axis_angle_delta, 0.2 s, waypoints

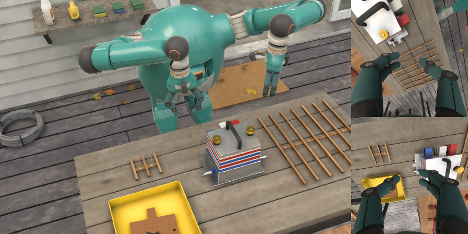R 498 -150 276, 1 6 -100, 9 99 6, 40, tips 0 -29 146, 12 28 146, -12 28 147. L 498 150 276, 0 -6 -100, -86 50 -3, 40, tips 0 29 146, 12 -28 147, -12 -28 147. Base. Camera 1437 -438 1146, -71 19 -68, 31 95 -5

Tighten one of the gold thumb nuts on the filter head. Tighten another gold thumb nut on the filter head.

done
